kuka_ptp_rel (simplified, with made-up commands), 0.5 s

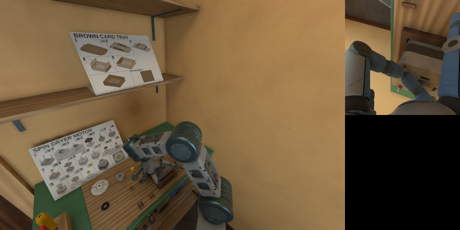R joints 42 -89 22 104 39 72 28, 441 29 102, -11 -40 -91, 96 -26 0, 2, tips 0 -10 127, 108 0 151, 0 10 128, -105 0 152. Torso joints 578. Base. Camera 25 130 725, 80 -33 -50, -38 -93 0

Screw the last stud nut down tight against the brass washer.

PTP_REL {A1 0.14, A2 0.41, A3 0.37, A4 -0.70, A5 -0.52, A6 0.43, A7 1.58}
GRIP(0.0)
SET_thumb({thumb_x 0.0, thumb_y -3.7, thumb_z 3.0})
SET_index({index_x 0.0, index_y 0.0, index_z -1.1})
SET_middle({middle_x 0.0, middle_y 6.4, middle_z 6.4})
SET_ring({ring_x 1.6, ring_y 0.0, ring_z 1.4})
